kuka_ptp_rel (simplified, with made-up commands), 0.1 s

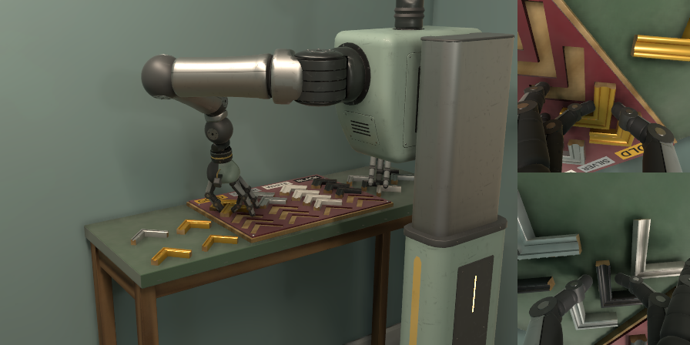R joints 92 60 -114 100 -64 -1 -6, 494 -362 22, 2 6 -100, -70 71 3, 30, tips 0 -25 145, 23 102 130, 0 23 146, -23 102 129. L joints 91 45 -111 105 -61 -5 13, 516 201 34, 8 -13 -99, 72 70 -3, 19, tips 0 19 144, 23 -77 145, 0 -18 146, -23 -82 144. Torso joints 734. Base. Camera -981 1088 636, 80 -53 -28, -56 -83 -1

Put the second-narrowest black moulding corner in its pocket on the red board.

R: GRIP(21.6)
R: SET_thumb({thumb_x 0.0, thumb_y 2.0, thumb_z 0.0})
R: SET_middle({middle_x 0.0, middle_y -1.0, middle_z 0.0})
L: PTP_REL {A1 0.13, A2 0.05, A3 0.07, A4 0.13, A5 -0.15, A6 0.07, A7 0.10}
L: GRIP(6.3)
L: SET_thumb({thumb_x 0.0, thumb_y 11.0, thumb_z 3.0})
L: SET_middle({middle_x 0.0, middle_y -16.0, middle_z 6.0})
